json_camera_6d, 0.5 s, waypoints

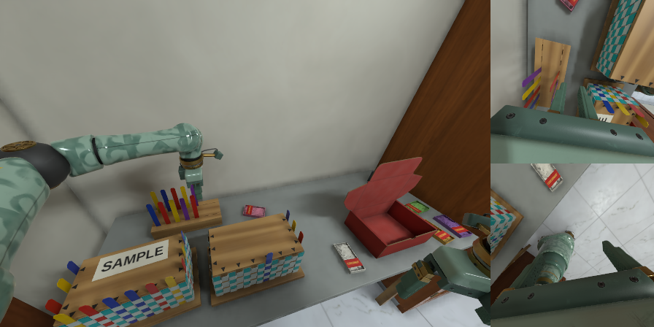R 357 250 295, 0 84 55, 95 16 -25, 110. L -163 103 576, 0 84 55, 25 53 -81, 22. Base. Camera 1409, 0 -84 -55
{"right": {"position": [0.357, 0.250, 0.295], "rotation": [0.299, -0.522, 0.799, 0.954, 0.164, -0.249], "gripper": 0.110}, "left": {"position": [-0.163, 0.103, 0.576], "rotation": [0.967, -0.138, 0.212, 0.253, 0.527, -0.811], "gripper": 0.022}, "base": [0.000, 0.000, 0.000]}

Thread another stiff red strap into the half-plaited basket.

{"right": {"position": [0.357, 0.250, 0.295], "rotation": [0.299, -0.522, 0.799, 0.954, 0.164, -0.250], "gripper": 0.110}, "left": {"position": [-0.203, 0.103, 0.616], "rotation": [0.967, -0.137, 0.214, 0.254, 0.533, -0.807], "gripper": 0.022}, "base": [0.000, 0.000, 0.000]}
